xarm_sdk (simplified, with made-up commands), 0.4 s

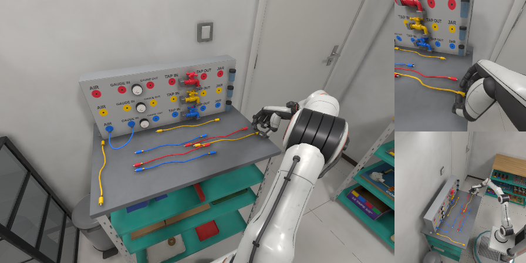R 556 -434 11, 6 49 -87, 99 -12 0, 10, tips 25 44 155, 25 90 157, 9 62 103, -14 57 88, -30 55 81. Base. Head -23 38. Camera 20 120 586, 72 -31 -62, -40 -92 0
arm.set_servo_cartesian([555.9, -434.1, 11.4, -179.7, -29.8, 82.7])
arm.set_gripper_position(65)
arm.move_thumb(24.9, 44.0, 154.8)
arm.move_index(25.2, 89.7, 157.1)
arm.move_middle(9.0, 61.8, 102.7)
arm.move_ring(-13.7, 57.3, 88.2)
arm.move_little(-30.4, 55.1, 80.8)
base.move(0.0, 0.0, 0.0)
head.move(-23.5, 38.5)

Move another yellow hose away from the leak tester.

arm.set_servo_cartesian([577.5, -409.1, 69.7, -175.5, -28.3, 74.4])
arm.set_gripper_position(67)
arm.move_thumb(25.2, 43.6, 154.8)
arm.move_index(25.2, 89.9, 157.0)
arm.move_middle(8.3, 62.1, 105.1)
arm.move_ring(-13.7, 57.6, 93.2)
arm.move_little(-30.0, 55.6, 84.7)
base.move(0.0, -0.1, 0.0)
